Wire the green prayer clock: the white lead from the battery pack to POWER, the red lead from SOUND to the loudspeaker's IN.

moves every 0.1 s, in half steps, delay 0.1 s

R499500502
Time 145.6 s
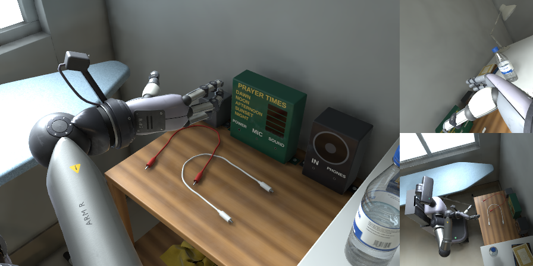C540 R491577373532508595595502468081t513490603i518589604m503590605r489590602e481609280

Rm500499500
Ri498500500m500484499r500491501
Ri496500500m500463488r500464495
R497498501i496500500m501452468r502446473
Ri497500500m502463463r502456456
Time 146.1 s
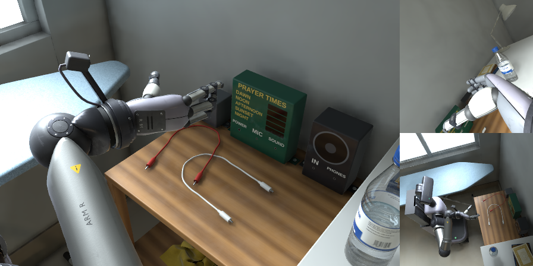C540 R491578374532508595595502468074t513490603i515589604m503563600r489567602e481610280

Rm502483472r502479460
hold
Rm500499494
Rm500500496r500500497
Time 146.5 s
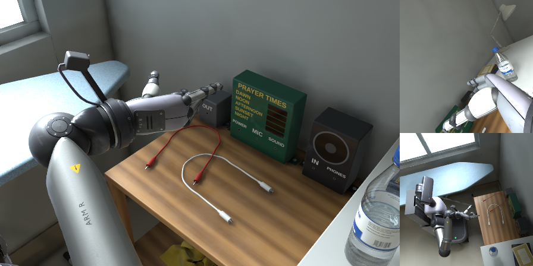C540 R491577373532508595595502468061t513490603i513589604m505537566r491534558e481609280

R499494502
R499480502e500482500
R499462502e500464500
R497446503e500448500
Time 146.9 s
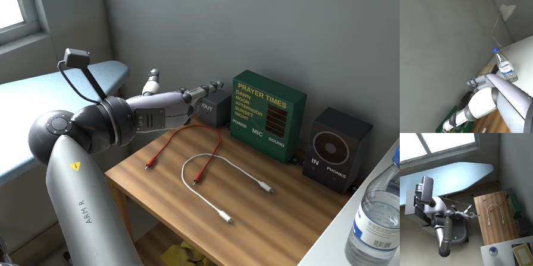C540 R492576373532508595595502468061t513489603i513589604m505537563r491534556e481609280

R497444503e500446500
R497450501e499450497
R499466502e499464497
hold
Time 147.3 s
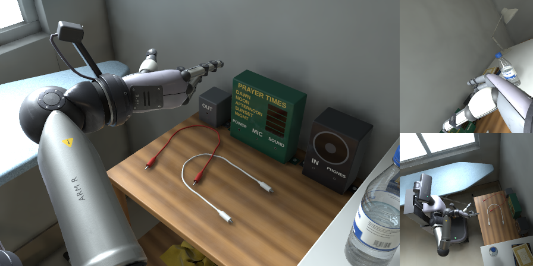C540 R491567374532508595595502468061t513489603i513589604m505537563r491534556e481601280

hold
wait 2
R497500501
R497506507497496501500
R500518517490490503500
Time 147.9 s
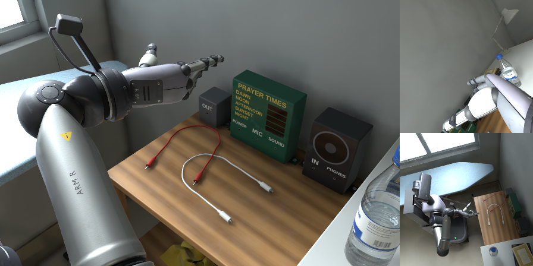C540 R491566374532508595595502468061t513489603i513589604m505537563r491534556e481598280

R501534530484482507500e497504492
R502550544479472511500e492500488
R498566553476462516500e490502483
R495576556477452521500e487506478
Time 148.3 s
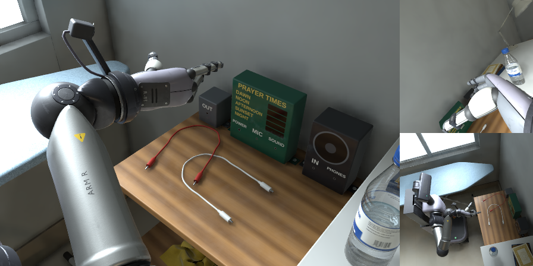C540 R491572378521517596597504478061t513489603i513589604m505537563r491534556e481598279

R491582557482446525500e487510478
R490580552489444528500e488514476
R489570543500444532500e487516478
R492556536510448534500e490520481
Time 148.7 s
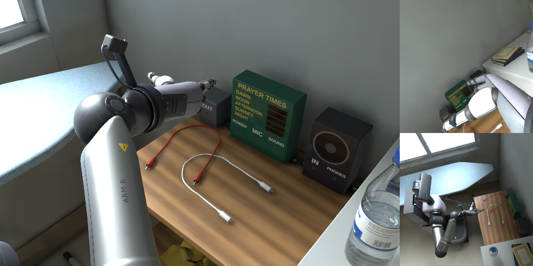C540 R489586387490528596598516506061t513489603i513589604m505537563r491534556e479599276

R499540525521456534500e490522481
R506528517529464531500e491524484
R515516510532474528500e491522484
R520508504532482523500e492520486
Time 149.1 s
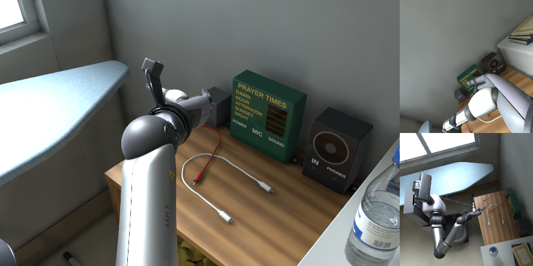C540 R488592391463513592589532532061t513489603i513589604m505537563r491534556e477602273

R522502500529490518500e495518491
R520500499523494513500e497514492
R513500501514498508500
hold
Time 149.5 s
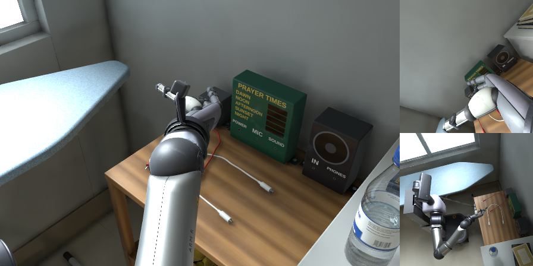C540 R492592391456495590584535542061t513489603i513589604m505537563r491534556e476605271

hold
R497498501502500501500
R497498501
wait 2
R497500503
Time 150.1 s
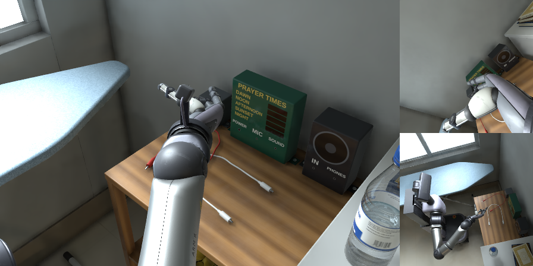C540 R492592391456492590583535543061t513489603i513589604m505537563r491534556e476606271

R493500506498496499500
R485502511498494499500
R478502517497490501500
R469502524499486502500
R464504531499484502500e505460519
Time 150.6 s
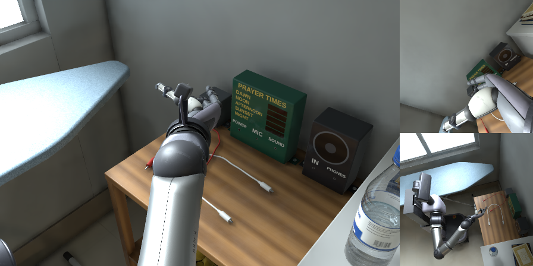C540 R490592392454493589582535545061t513489603i513589604m505537563r491534556e477604272

R460504536499482502500e506454524
R460506540501484503500e504444527
R462506543500486504500e504440534
R469510546e504438540
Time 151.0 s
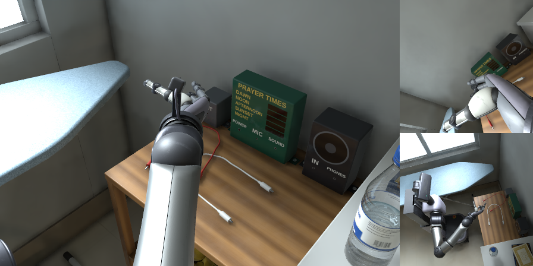C540 R484593397446492584577536553061t513489603i513589604m505537563r491534556e478597275

R477516547499496504500e501436546
R489522549497504503500
R502530550493512502500
R515540549490522498500e493428562
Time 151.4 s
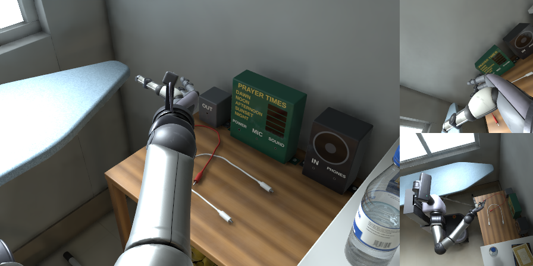C540 R480595404443491582574538556061t513489603i513589604m505537563r491534556e478587282

R527550545483528493500e487428566
R538564539478536491500e484432569
R549574528469540486500e480434572
R556582516462544483500e475438574
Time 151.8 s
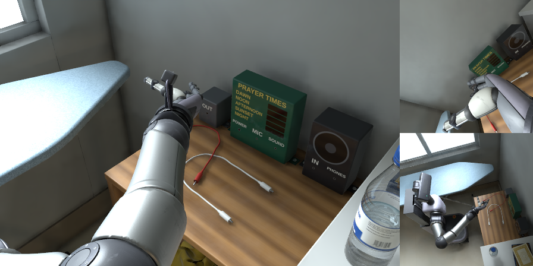C540 R484603412454498589581540543061t513489603i513589604m505537563r491534556e476576292

R562588501456546481500e473440573
R562592486450546480500e469446574
R560590472445544481500e468452571
R555586459443542482500e467458569
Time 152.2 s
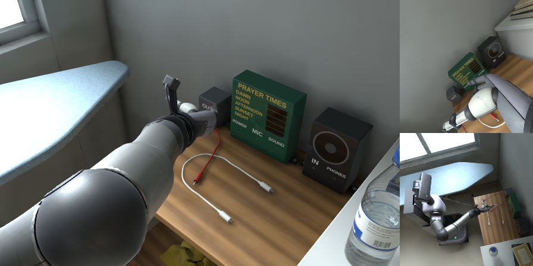C540 R494617414478522595592537513061t513489603i513589604m505537563r491534556e473567304

R548578450443538482500e466464564
R541570445444534484500e468468560
R533560444447530488500e470474555
R525548447454526491500e473480547
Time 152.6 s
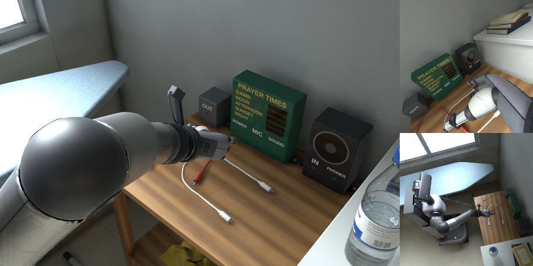C540 R504632406501551586595527483061t513489603i513589604m505537563r491534556e468561314

R518538453460522493500e478484541
R511528461467516496500
R507518472477512498500
R502510484
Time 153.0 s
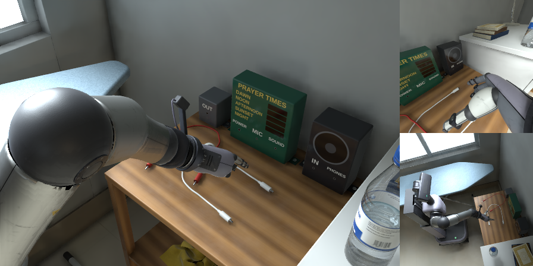C540 R508639398514570570592516465061t513489603i513589604m505537563r491534556e464558320

R501504492494504500500
hold
hold
hold
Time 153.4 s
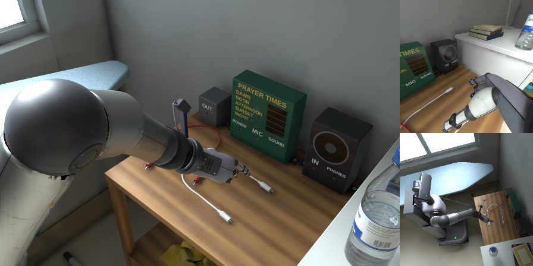C540 R509641395517573566591514462061t513489603i513589604m505537563r491534556e463557322

hold
hold
hold
R497498503
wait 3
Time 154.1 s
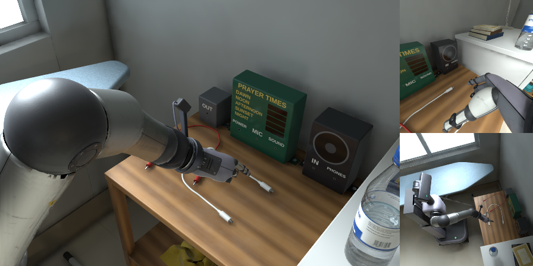C540 R509641395517573566591514461061t513489603i513589604m505537563r491534556e463557322

hold
B501499503
B503497513
B507494528
B511491543
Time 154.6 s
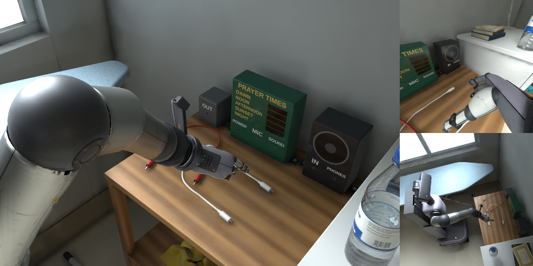C540 R508641398515573566592514464061t513489603i513589604m505537563r491534556e464557323

B514489555
B516487564
B518485570
B519485573
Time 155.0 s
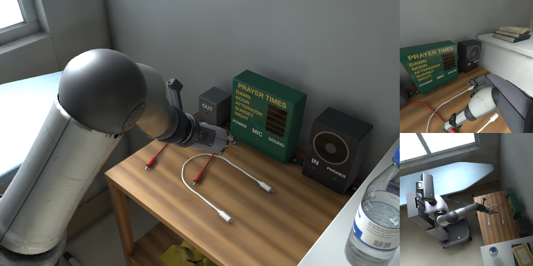C540 R503641419504573568597514480061t513489603i513589604m505537563r491534556e471557336

B518486572
B517487566
B514488557
B511490546
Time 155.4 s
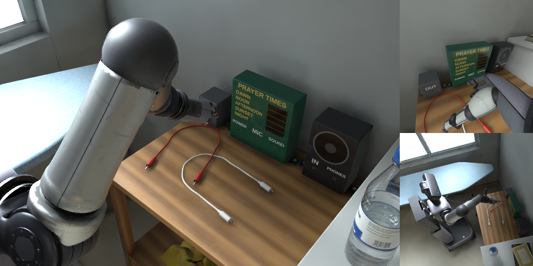C540 R493641443490574567599514500061t513489603i513589604m505537563r491534556e478557356

B508493532
B504497516
hold
hold
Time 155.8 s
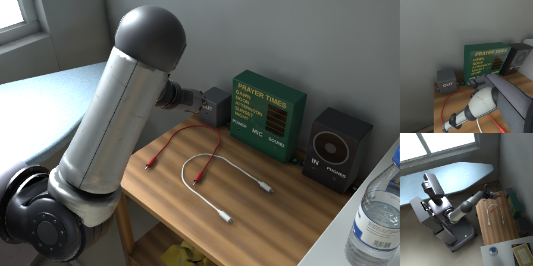C540 R488641452484574566599514508061t513489603i513589604m505537563r491534556e480557365

hold
hold
hold
hold
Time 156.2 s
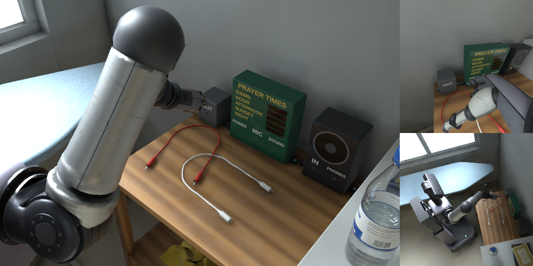C540 R488641451484573566599514508061t513489603i513589604m505537563r491534556e480557365

R502502490498514499500t500502500i500499500
R507508481494530500500t500508501i500492501
R512514470489550500500t500511497i500487494
R516518465487564501500t500514491i500485488
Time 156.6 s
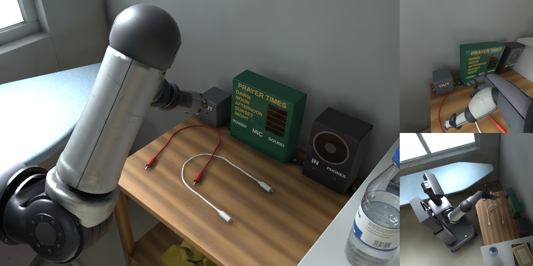C540 R489642450490575566599514499053t513494604i513584605m505537563r491534556e479557366

R518520460483572504500t500513487i500488487
R521522457483578506500t500511489i500490492
R522524455484580509500t501511494i501490497
R523524453484582509500t500506499i500499499
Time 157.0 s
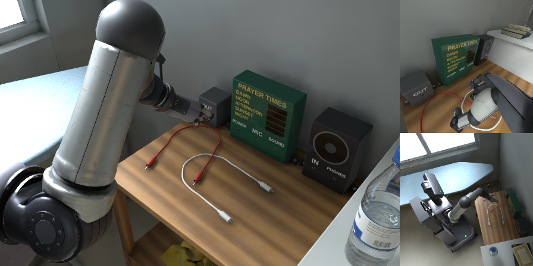C540 R493645443514580559590515459029t513510592i513567592m505537563r491534556e474557372

R525526454486582509500t500507498i501493498m500500499r500500499
R527526453487582512500t500501499i500497500r501500500
R532528452489582513500t500502499
R538530453491582512500i500500501
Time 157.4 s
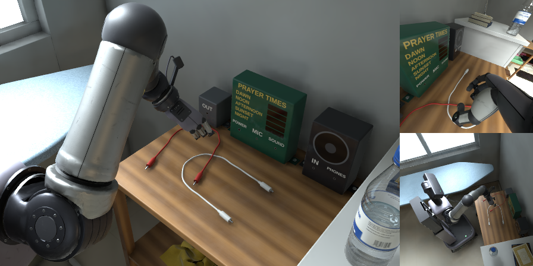C540 R498650435532585542562515423019t513517590i514560591m505537562r492534555e474561379

R548534450494584510500t500503500i501495499r500500499
R557536447497584507500t501511497i502488495m500500498r499500498
R574544443499584504500t501500500i500501500m500500501r499500500
R588550440500582500500t500498501m500500501
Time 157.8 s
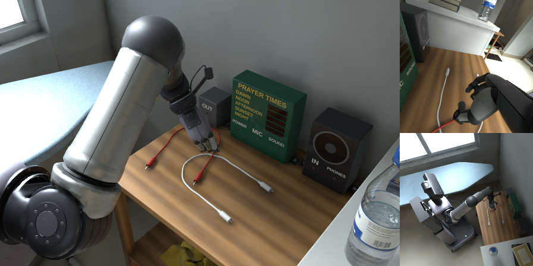C540 R506655427541588521520514403010t514523589i515553589m505537561r492534554e479567383

R596554441500574496500
R597552444499566491500
R586544452497554490500
R568536462497542490500
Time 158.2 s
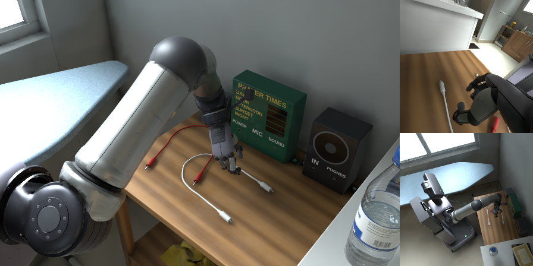C540 R522664417548588502479514403017t514519591i514560591m505537562r491534555e488576384

R544522474
R520510487500512496500
hold
hold
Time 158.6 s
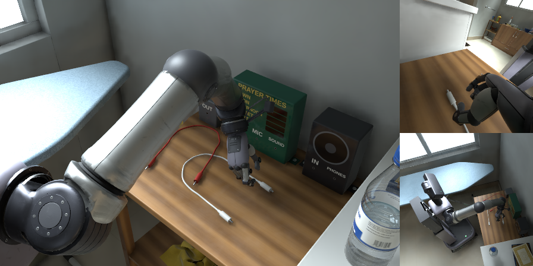C540 R529668413551586494466514407018t514518591i514560591m505537562r491534555e492582385

hold
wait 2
R513512499t500502500i500498500
R527524498500502500500t501508498i501493498m500500498r500500499
R536538497t500503499i500498499m499500500r501500500
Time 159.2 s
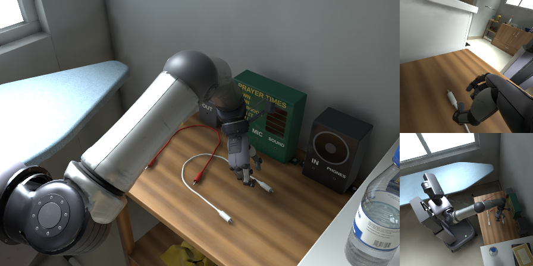C540 R530669413551586494466514407016t514519591i514560591m505537562r491534555e492583385

R534542496t501509497i501493497m500500498r500500498e509538514
R522538498t500499500i500499501m500500501r500500501
R512530498500500500500t501503499i501494499m500500499r500500499
R504520500t500495502i499503502m500500502r500500501
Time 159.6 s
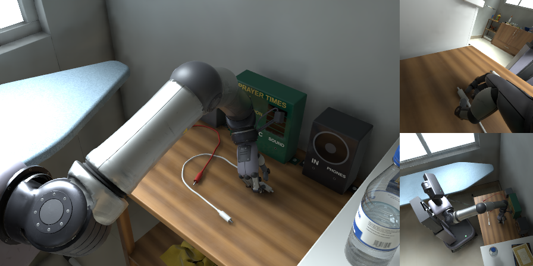C540 R536675412551586494465514407008t514525589i515554590m505537561r492534555e494589387

Rm500500501
hold
Ri499504502
Ri499505502
Ri499506503
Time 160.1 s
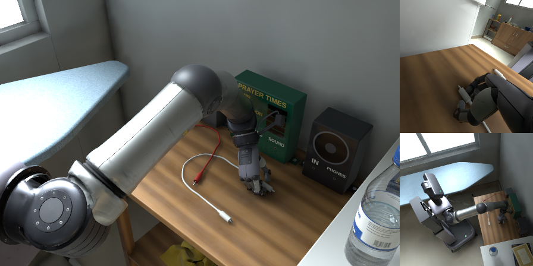C540 R536677412551586494465514407012t514521591i515554590m505536562r492534555e495591388

Rt500505500i500498502
R498504499
Ri500497502
Rt500503500i500496501
Rt500503500
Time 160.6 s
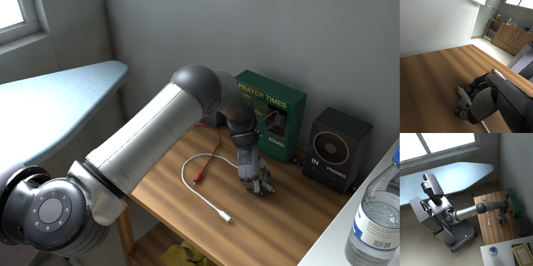C540 R536677412551586493465513407006t514525591i515552591m505536562r492534555e495591388

Rt500498500i500501501
Rt500502498i500499500m500500499
Rt501506496i501495498m500500497r500500497
Rt501509496i501493497
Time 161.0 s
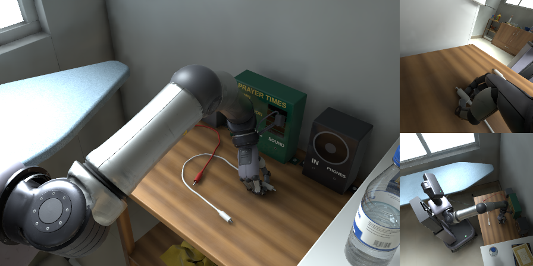C540 R536677412551586493465514407005t514525591i516550590m505536562r492534555e495591388

Rt501507497m500500497
Rt501507497i501492497m500500497r500500498
Rr500500498
Rt501507498m500500497r500500498
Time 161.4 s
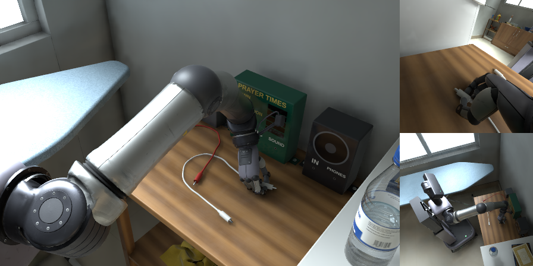C540 R536677412550586493465514407002t514529589i516549590m505537558r492534552e495591388

Ri501492497r500500498
R499500502m500500498r500500498
R499492502t502508497i502491496m500500498r500501498
R499482502
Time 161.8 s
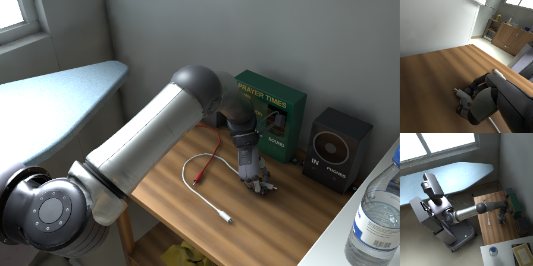C540 R536677412551586493465514407001t514529589i515548591m505537555r492534550e495591388

R500470500
R498458499t501505499i500494497m500501499r500501499
R496454499t501502500i499496498m500501499
R498460499r500501499
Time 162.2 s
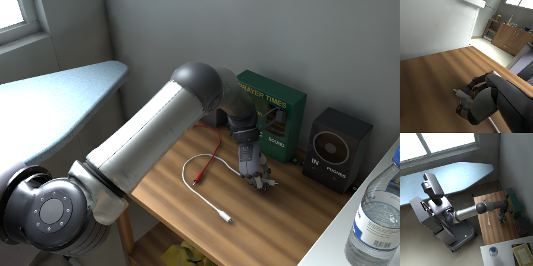C540 R536673413550586494465514407001t514528590i517548591m505537554r492535548e494589387

Rt501503499
hold
R498494499
hold
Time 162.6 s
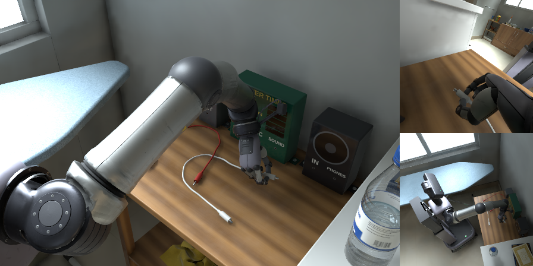C540 R536669413550586494465514407003t514527591i515548591m505538553r492536547e494586385

hold
R474484507498488499500
R446470517496476499500
R414450528494460498500
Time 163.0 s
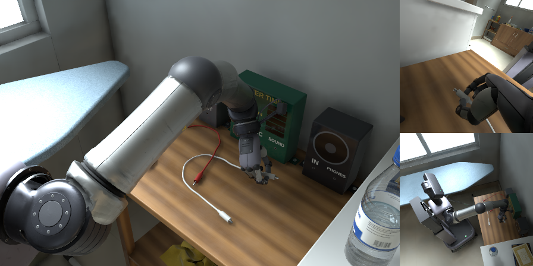C540 R536668413551586494466513407003t514527591i515548591m505538553r492536547e494585385

R391438537493450495500
R376434548491440494500t501504498i501496497
R368438556491434494500t501505498i501495497e412436511
R370456574492428493500t501506497i501494496
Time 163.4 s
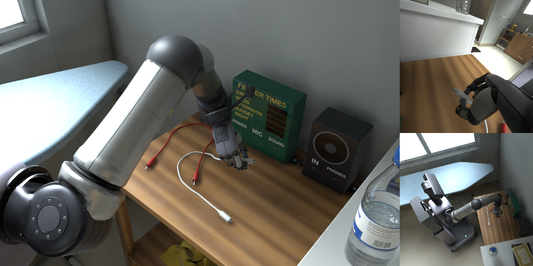C540 R521660419553585504490511401003t514527591i515548591m505538553r492536547e485575385

R379478590492426493500t501507497i501493496
R393508608493426491500t501508497
R409534621493426491500t502509497i502492495
R426554628495430490500t501506498i501494497
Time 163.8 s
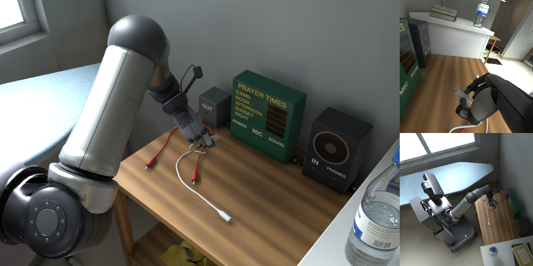C540 R501655433551583522530506405002t514528590i515548591m505538553r492536547e471570390

R442562632497434492500t501506498i501493496
R467562629498444493500t501507497i501492495
R492554624500454494500t502508497
R520540602
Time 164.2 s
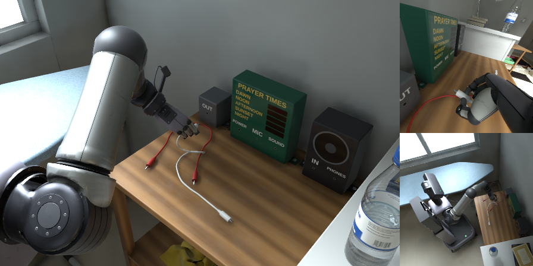C540 R491664454544582537563501422002t514528590i515548591m505538553r492536547e462580401

R536524579501484498500
R533512547
hold
Rt501507497
